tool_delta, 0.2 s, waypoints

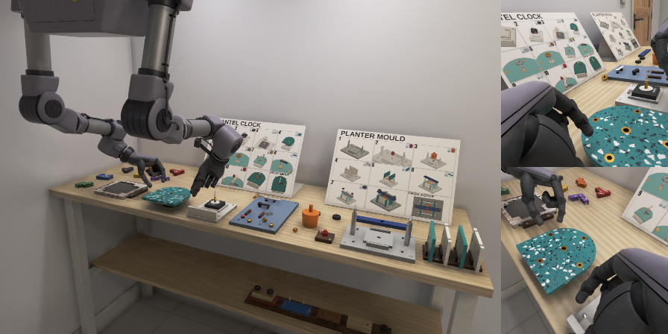R -175 417 1105, -43 86 -28, -16 23 96, 21, tips 15 22 124, 23 71 126, 5 44 74, -11 40 66, -27 38 59. L -346 443 1269, 41 84 -36, -86 21 -47, 21, tips 15 -21 124, 23 -71 125, 5 -43 74, -11 -40 66, -27 -38 59. Base. Camera 511, 1 28 96, 100 -2 0

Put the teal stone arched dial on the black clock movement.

R507538499486503488500t500500501i500500500m500500500r500500500l500500500 L500500500t500500500i500501500m500500500r500500500l500500500 B500500500
